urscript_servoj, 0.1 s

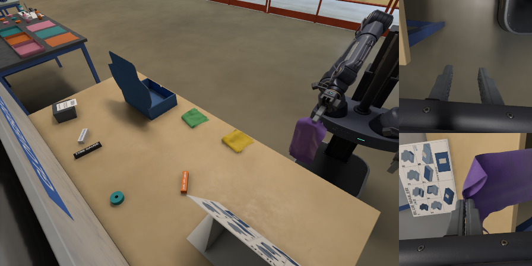R joints -95 34 -88 117 -12 8 120, 516 -141 1014, 84 -8 -53, -53 6 -85, 2. L joints -12 26 -1 88 -20 71 -76, 486 178 912, 0 0 -100, -100 9 0, 36. Torso joints 388. Base. Camera 1358 -26 1675, -52 -49 -70, -64 76 -6
servoj([-1.6533, 0.6012, -1.5399, 2.0469, -0.2065, 0.1386, 2.0989]) # right
rq_move(250) # right
servoj([-0.2131, 0.4543, -0.0102, 1.5362, -0.3546, 1.2410, -1.3313]) # left
rq_move(173) # left
set_torso([0.388])
set_base([0.000, 0.000, 0.0000])

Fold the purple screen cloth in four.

servoj([-1.6367, 0.6007, -1.5277, 2.0411, -0.2056, 0.1353, 2.0965]) # right
rq_move(255) # right
